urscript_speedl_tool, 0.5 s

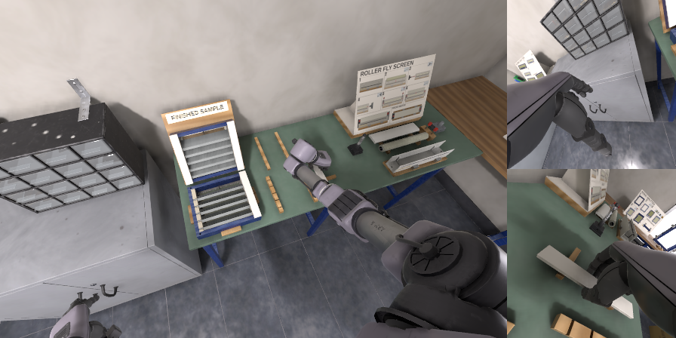R 289 862 553, 4 100 1, 95 -4 32, 24, tips 15 28 124, 22 67 125, 5 67 125, -11 41 63, -27 38 57. L -378 670 -27, 0 100 0, 74 0 -67, 96, tips 15 12 123, 26 -105 124, 5 -106 125, -16 -106 122, -40 -102 103. Base. Head -48 58. Camera 887, 0 85 53, 100 0 0

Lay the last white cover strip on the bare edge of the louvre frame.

speedl(in_tool([-0.002, -0.031, -0.086, 0.00, 0.00, -0.21]), a=5) # right
rq_move(230) # right
set_thumb([0.000, 0.000, 0.000]) # right
set_index([0.000, -0.002, 0.001]) # right
set_middle([0.000, 0.000, 0.000]) # right
set_ring([0.000, 0.000, -0.007]) # right
set_little([0.000, 0.001, -0.005]) # right
speedl(in_tool([0.000, 0.000, 0.000, 0.00, 0.00, 0.00]), a=5) # left
rq_move(0) # left
set_thumb([0.000, 0.000, 0.000]) # left
set_index([0.000, 0.000, 0.000]) # left
set_middle([0.000, 0.000, 0.000]) # left
set_ring([0.000, 0.000, 0.000]) # left
set_little([0.000, 0.000, 0.000]) # left
set_base([0.000, 0.000, 0.000])
set_head([0.00, 0.00])
